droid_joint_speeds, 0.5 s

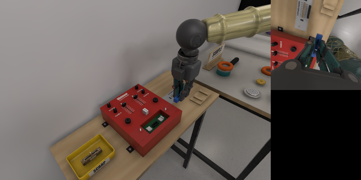R joints 142 55 57 129 -62 -83 -38, 526 -221 129, 1 -1 -100, -98 -19 0, 15. Torso joints 413. Camera 208 162 564, 66 -37 -65, -54 -84 -6

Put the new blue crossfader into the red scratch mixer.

[-0.09, -0.47, 0.14, -0.01, 0.12, 0.28, 0.37, 0.93, 0.000]
